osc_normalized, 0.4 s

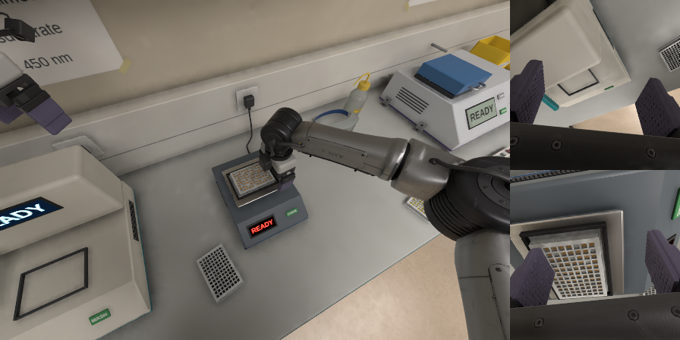R 539 43 134, 1 0 -100, -72 -69 -1, 94. L 378 463 381, 0 0 -100, 0 -100 0, 94. Base. Camera 228 19 610, 53 15 -84, 27 -96 0

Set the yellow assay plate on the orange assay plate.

[0.085, -0.595, 0.019, 0.003, 0.003, 0.099, -1.00, 0.000, 0.000, 0.000, 0.000, 0.000, 0.000, -1.00, 0.000, 0.000, 0.000]
